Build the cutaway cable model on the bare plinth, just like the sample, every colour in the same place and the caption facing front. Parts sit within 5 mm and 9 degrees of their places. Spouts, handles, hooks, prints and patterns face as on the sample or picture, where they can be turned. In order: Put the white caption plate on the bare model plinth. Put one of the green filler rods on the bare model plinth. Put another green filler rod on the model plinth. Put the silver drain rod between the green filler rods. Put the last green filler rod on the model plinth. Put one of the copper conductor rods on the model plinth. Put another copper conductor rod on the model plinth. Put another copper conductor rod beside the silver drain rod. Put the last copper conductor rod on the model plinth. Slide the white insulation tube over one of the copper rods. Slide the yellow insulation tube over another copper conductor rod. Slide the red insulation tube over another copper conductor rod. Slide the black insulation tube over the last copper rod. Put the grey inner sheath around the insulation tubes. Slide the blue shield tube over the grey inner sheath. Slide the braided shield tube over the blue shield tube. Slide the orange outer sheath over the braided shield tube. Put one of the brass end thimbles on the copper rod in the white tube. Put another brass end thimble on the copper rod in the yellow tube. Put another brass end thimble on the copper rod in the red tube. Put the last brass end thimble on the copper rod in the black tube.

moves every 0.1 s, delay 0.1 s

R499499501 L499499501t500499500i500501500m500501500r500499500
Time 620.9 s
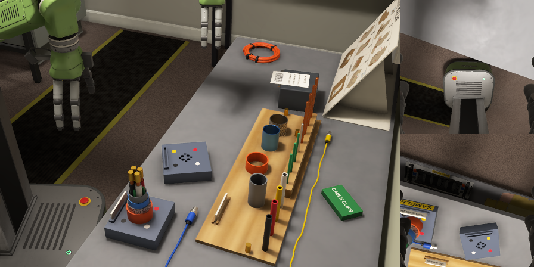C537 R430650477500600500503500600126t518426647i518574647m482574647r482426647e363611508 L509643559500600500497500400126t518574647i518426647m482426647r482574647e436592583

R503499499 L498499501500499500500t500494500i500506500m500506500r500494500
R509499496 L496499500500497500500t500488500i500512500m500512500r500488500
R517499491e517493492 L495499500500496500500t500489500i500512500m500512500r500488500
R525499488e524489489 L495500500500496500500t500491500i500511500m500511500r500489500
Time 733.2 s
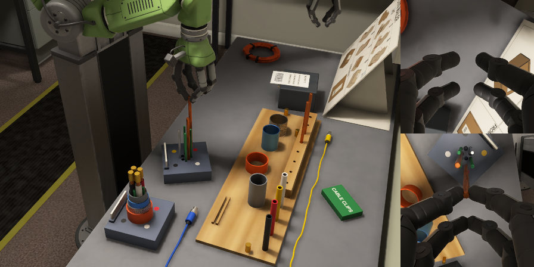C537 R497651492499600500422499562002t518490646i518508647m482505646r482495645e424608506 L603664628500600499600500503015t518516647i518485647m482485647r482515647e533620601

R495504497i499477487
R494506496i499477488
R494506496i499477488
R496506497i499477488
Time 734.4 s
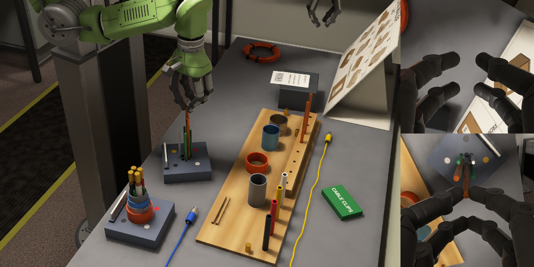C537 R496657491500600500421500562002t518490646i518508647m482505646r482495645e422611508 L603664628500600499600500503015t518516647i518485647m482485647r482515647e533620601

Ri498477488
R499500500i498477488
R499502500i498477488
R499504499i498477488
R499506499i498477488
R499507500i498477488
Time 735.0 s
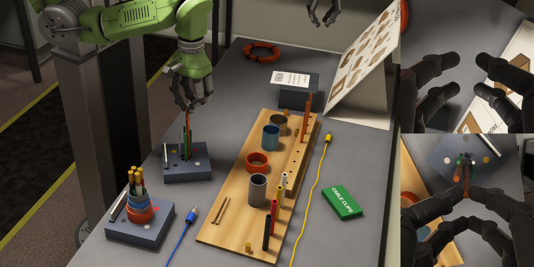C537 R496658491500600500421500562002t518490646i518508647m482505646r482495645e422612507 L603664628500600499600500503015t518516647i518485647m482485647r482515647e533620601

R499508501i498477488
R500507501i498477488
R499506500t501516492i498477488
R498505500i498477488
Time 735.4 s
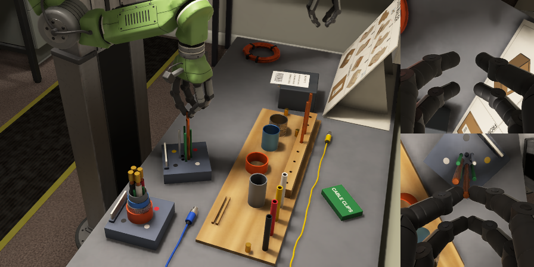C537 R496661491500600500421500562002t518490646i518508647m482505646r482495645e422613507 L603664628500600499600500503015t518516647i518485647m482485647r482515647e533620601

Ri498477488
Rt500516492i498477488
R499500499i498477488
Ri498477488
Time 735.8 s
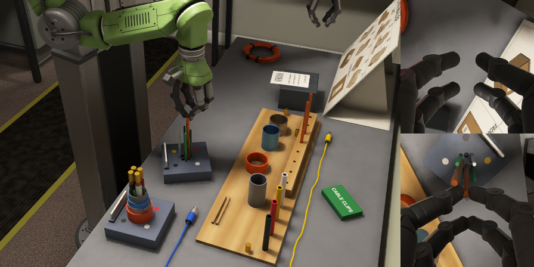C537 R496663491500600500421500562002t519490646i518508647m482505646r482495645e422613507 L603664628500600499600500503015t518516647i518485647m482485647r482515647e533620601

Rt500512495i499482492m500484492r500516492
Rt500504499i500494498m500494498r500506498
Rt500499500i500501500m500501500r500499500
Rt500499500i500501500m500501500r500499500
Rt500498499i500502499m500502499r500498499
Rt500498499i500502499m500502499r500498499
Rt500494500i500506500m500507500r500493500
Rt500493500i500507500m500509500r500491500
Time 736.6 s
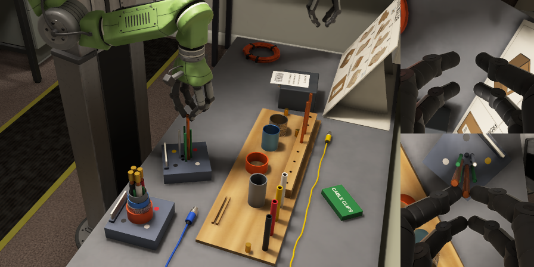C537 R496663491500600500421500562007t519487646i518511646m482508646r482492645e422613507 L603664628500600499600500503015t518516647i518485647m482485647r482515647e533620601

Rt500496500m500508501r500492501
Rr500495501
Rr500497501
R498499500
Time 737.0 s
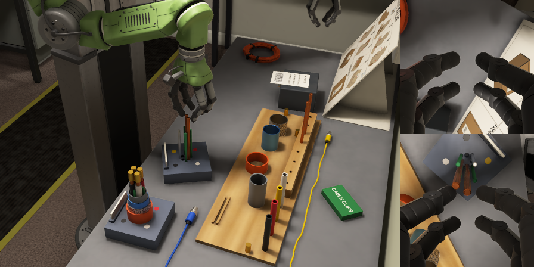C537 R496663491500600500421500562020t519482646i518517646m482516646r482484646e422613507 L603664628500600499600500503015t518516647i518485647m482485647r482515647e533620601

R498498500m500501500
R499495500
R499491500
R501484500500501500500
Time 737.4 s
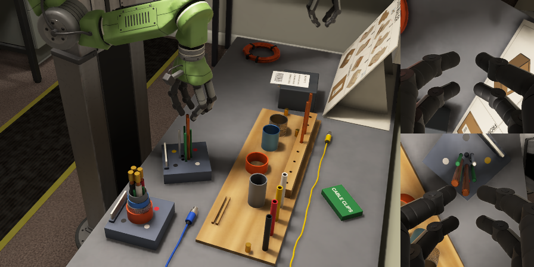C537 R496662491500600500421500562020t519482646i518518646m482517647r482483647e422613507 L603664628500600499600500503015t518516647i518485647m482485647r482515647e533620601

R504479501
R513482503501503500500
R523488506501506500500
R535492508500508500500
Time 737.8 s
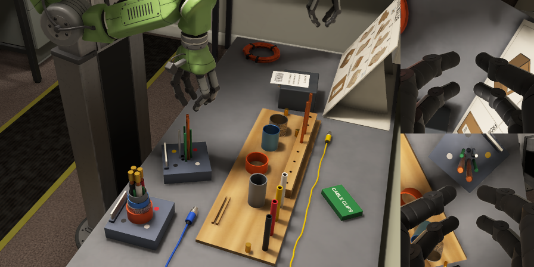C537 R499655492500600500423500563020t519482646i518518647m482518647r482482647e425610506 L603664628500600499600500503015t518516647i518485647m482485647r482515647e533620601

R543495510500510500500
R548496511500511499500
R549496512500512499500
R550496512500512499500
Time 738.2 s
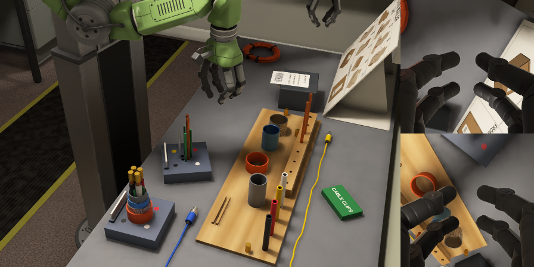C537 R516653496499600500432500573020t519482646i518518647m482518647r482482647e442608503 L603664628500600499600500503015t518516647i518485647m482485647r482515647e533620601

R550496512500512499500
R550496512500512499500
R550496512500512498500
R551496512500511498500
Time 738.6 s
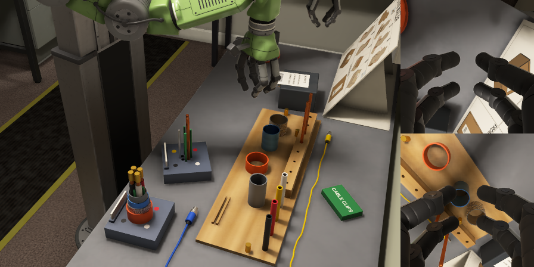C537 R538651501499600500446500584020t519482646i518518647m482518647r482482647e463604503 L603664628500600499600500503015t518516647i518485647m482485647r482515647e533620601

R551496512500511499500
R550496511500512499500
R547496511500511498500
R541498509500510498500
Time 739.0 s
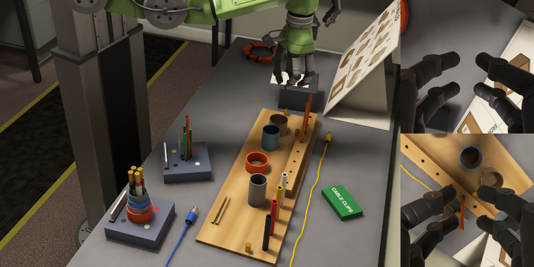C537 R557650505499600500459500591020t519482646i518518647m482518647r482482647e484598505 L603664628500600499600500503015t518516647i518485647m482485647r482515647e533620601

R534500507500508498500
R523507505500506498500
R513512503
R504512501500501499500
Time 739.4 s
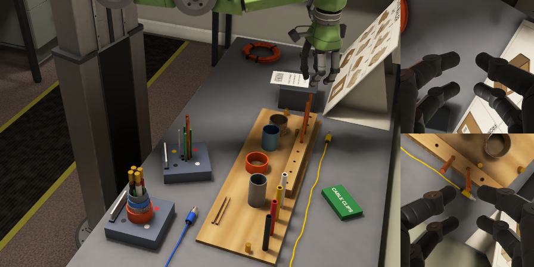C537 R575650510499600500472500596020t519482646i518518647m482518647r482482647e498592506 L603664628500600499600500503015t518516647i518485647m482485647r482515647e533620601

R500507500
R499503499
hold
hold
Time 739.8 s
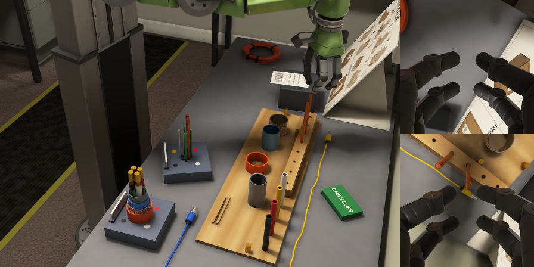C537 R576654510500600499473500596020t519482646i518518647m482518647r482482647e499592506 L603664628500600499600500503015t518516647i518485647m482485647r482515647e533620601

R498500500
hold
R498504500501501500500
R499509501
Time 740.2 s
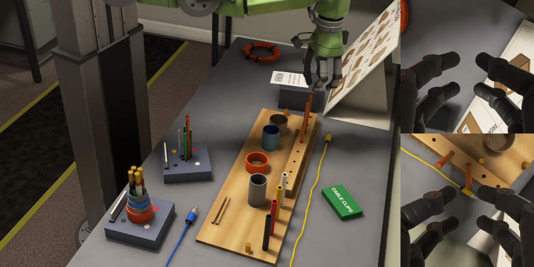C537 R577654510500600500473500596020t519482646i518518647m482518647r482482647e499593506 L603664628500600499600500503015t518516647i518485647m482485647r482515647e533620601

R499513501
R499513501
R499512501
R499509500
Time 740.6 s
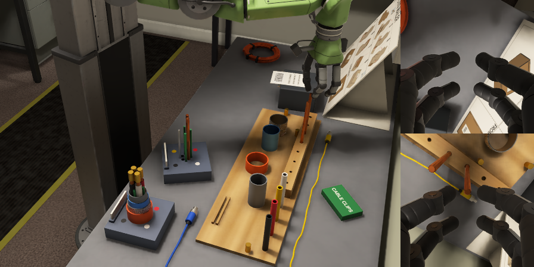C537 R577660511500600500474500596020t519482646i518518646m482518647r482482647e499594506 L603664628500600499600500503015t518516647i518485647m482485647r482515647e533620601

hold
hold
R498499500
hold
Rt499502500i500497500m500497500r500503500
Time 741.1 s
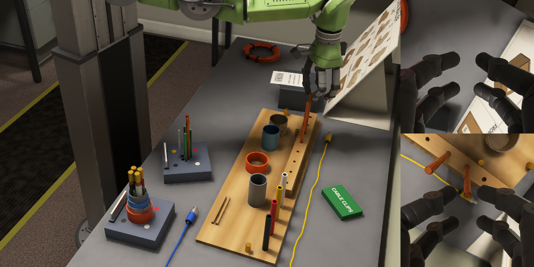C537 R577662511500600500474500596020t519482646i518518647m482518647r482482647e499595506 L603664628500600499600500503015t518516647i518485647m482485647r482515647e533620601

Rt499504500i500495500m500495500r500505500
Rm500495500r500505500
Rt500504501i500495500m500495500r500505500
Rt500504501i500495500m500495500r500505500
Rt500504500i500495500m500495500r500505500
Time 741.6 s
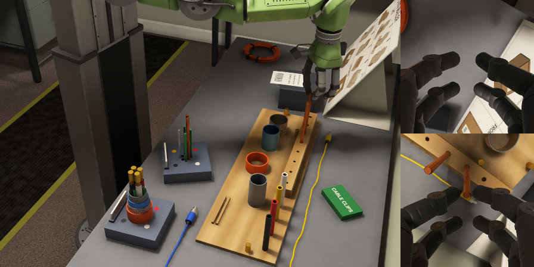C537 R577662511500600500474500596011t518486646i518513647m482513647r482487647e499595506 L603664628500600499600500503015t518516647i518485647m482485647r482515647e533620601

Rt500506500i500495500m500495500r500505500
Rt500501500i500499500m500495500r500505500
Rt500502499i500496499m500498499r500502499
Rt500505497i500491496m500494497r500506497
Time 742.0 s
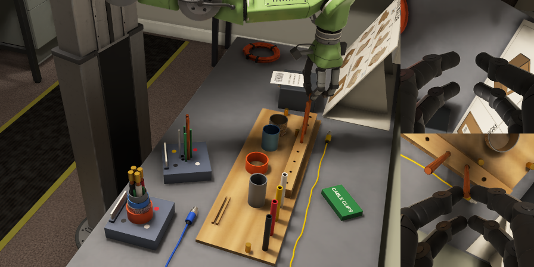C537 R577662511500600500474500596005t518489647i518510647m482508647r482492647e499595506 L603664628500600499600500503015t518516647i518485647m482485647r482515647e533620601

hold
R498498500t500506497m500494497r500506497
R498496500t500506498
R498494500
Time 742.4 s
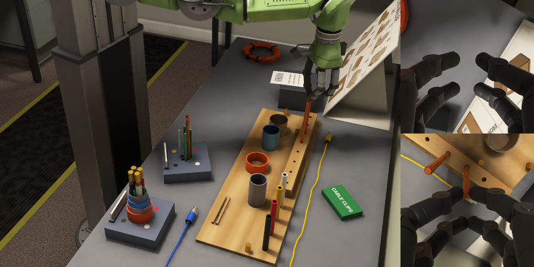C537 R577662511500600500474500596004t518490647i518509647m482506646r482494646e499595506 L603664628500600499600500503015t518516647i518485647m482485647r482515647e533620601

R498494499
hold
R499498500
hold
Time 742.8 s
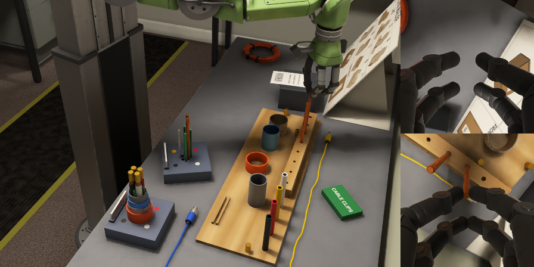C537 R577660511500600500474500596003t518490647i518509647m482506646r482494646e499594506 L603664628500600499600500503015t518516647i518485647m482485647r482515647e533620601

hold
R498492499t500507497i500490496m500492497r500508497
R498485499t500512495i500483492m500485493r500515493
R497476499t500517492i500476488m500479489r500521489e500496500 Le501498500
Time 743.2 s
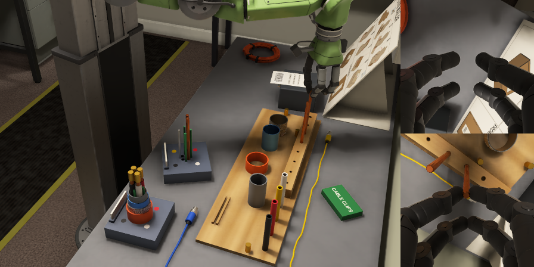C537 R577660511500600500474500596003t518490647i518509647m482506646r482494646e499594506 L603664628500600499600500503015t518516647i518485647m482485647r482515647e533620601

R493470499500501500500
R484470496500505500500
R473474492500508500500
R461478489500511500500
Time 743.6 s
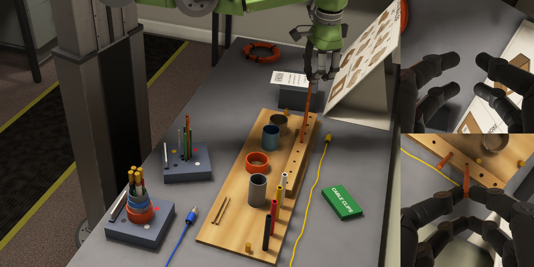C537 R574648510501600500476500597002t518491647i518509647m482505646r482495646e496593506 L603665628500600499600500503015t518516647i518485647m482485647r482515647e533620601

R452483488500514501500
R446490487500515501500
R444496486500516501500
R444501487500516502500
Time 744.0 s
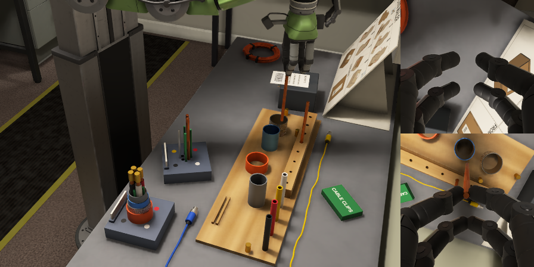C537 R556641505502600500495500600002t518491647i518509647m482505646r482495646e479595504 L603664628500600499600500503015t518516647i518485647m482485647r482515647e533620601

R445503488500516502500
R445505489500516501500e451509498 Le501499500
R444506489500516501500e451511499
R443507489500516502500e451511501 Le500499500
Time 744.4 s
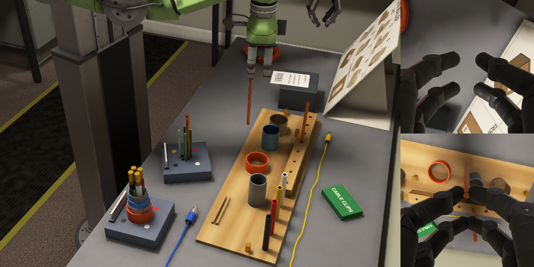C537 R534642500502600500517500598002t518491647i518509647m482505646r482495646e458598503 L603664628500600499600500503015t518516647i518485647m482485647r482515647e533619601

R444507488500516502500e451508502
R444507488500516501500e449504504
R445508488500516501500e450504507 Le500500500
R449507489501514501500e456505509 Le500498500
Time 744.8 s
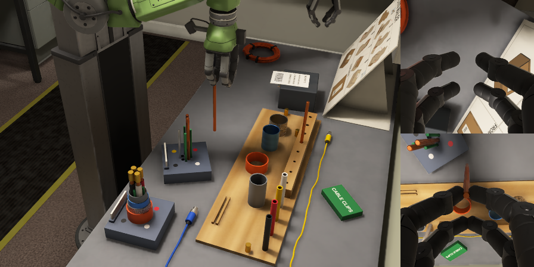C537 R514644496501600500537500593002t518491647i518509647m482505646r482495646e436602504 L603664628500600499600500503015t518516647i518485647m482485647r482515647e533619601

R456506488501513501500e464504511
R465505487500511501500e474506511 Le500500500
R474505486500508501500e484507511
R486506486500506501500e496510507 Le500500500
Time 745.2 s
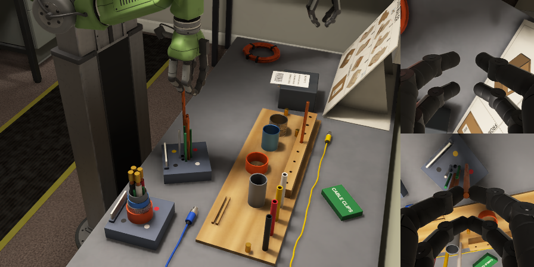C537 R493647491501600500556499583002t518491647i518509647m482505646r482495646e420604508 L603664628500600499600500503015t518516647i518485647m482485647r482515647e533619601

R496509487500505501500
R502508491
R502506495499501501500
R500503498
